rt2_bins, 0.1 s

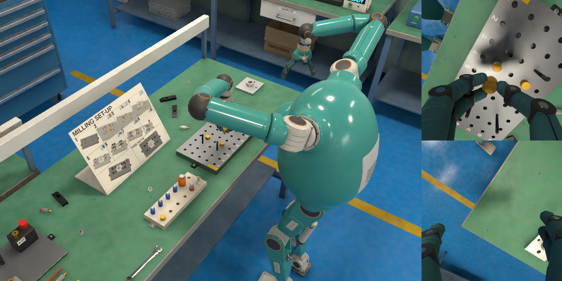R 284 -398 191, 1 1 -100, 78 63 1, 126, tips 0 -75 146, 12 74 147, -12 74 147. L 393 88 128, -5 -1 -100, 86 50 -5, 11, tips 0 14 146, 12 -14 147, -12 -13 147. Base. Camera -370 1297 1311, 43 -62 -66, -82 -58 1

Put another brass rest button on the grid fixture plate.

0 128 128 128 128 128 128 0 128 128 128 128 128 128 128 128 128 129 112 119 128 128 128 255 128 128 128 128 128 128 128 128 128 128 128 128
